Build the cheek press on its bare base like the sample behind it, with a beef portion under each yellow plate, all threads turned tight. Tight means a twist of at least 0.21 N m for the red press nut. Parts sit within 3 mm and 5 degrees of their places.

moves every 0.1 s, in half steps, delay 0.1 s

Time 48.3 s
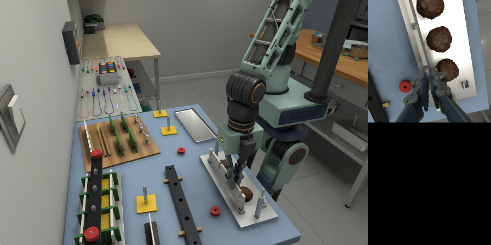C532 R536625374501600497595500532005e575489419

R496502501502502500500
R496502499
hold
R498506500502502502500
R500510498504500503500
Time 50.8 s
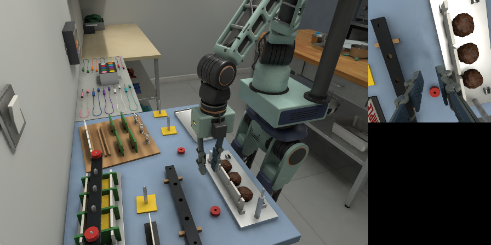C532 R516617383499600500594501533026e568488422

R399502543500498502500
R399502545499498504500
R403500544499498504500
R401500543500498502500
R399502543500496502500
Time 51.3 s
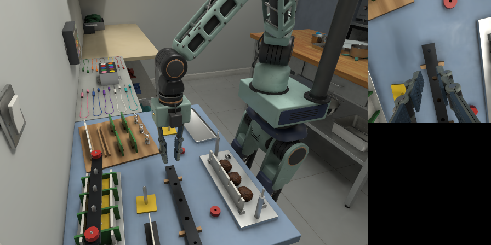C532 R488617395497600499594503535026e553492422

R399502543
R399502545499498504500
R401502543499498504500
R399500543499498504500
R399500543499498504500
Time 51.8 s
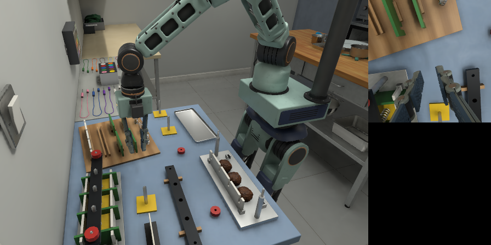C532 R458617408496600499593504537026e532503426

R399502545497496504500
R401502543
R401500543499498504500
R406502540499498504500
R414504538
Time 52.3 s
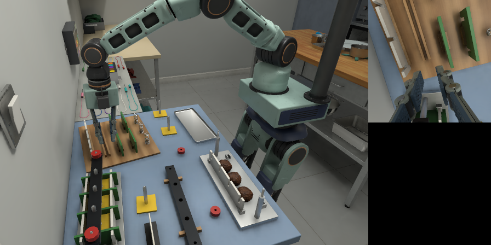C532 R430617420494600498592506540026e514518434

R430510530500498502500
R450516520
R474518508
R491514503
R500506500
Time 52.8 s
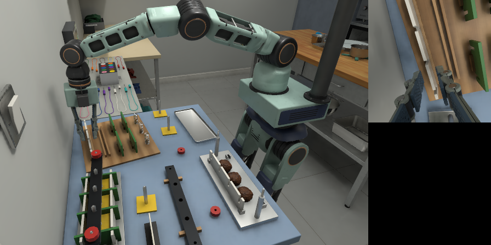C532 R417621426494600498591507541026e505530440

R500502500500500502500
R500500498
hold
R500502500
R500514500500498500500
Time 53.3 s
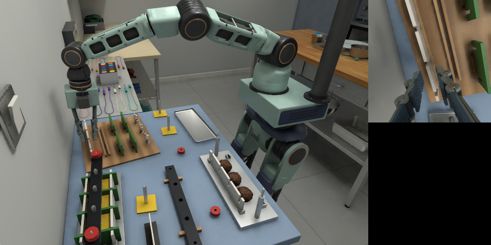C532 R417622426493600498591507541026e506529439

R502526498
R502532498
R500528498
R500518500
R498508500
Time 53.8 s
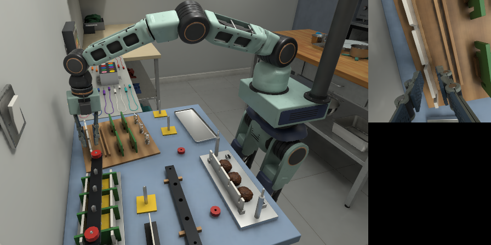C532 R417628426493600498591507541026e505532439

hold
hold
R500500500500500500474
hold
hold
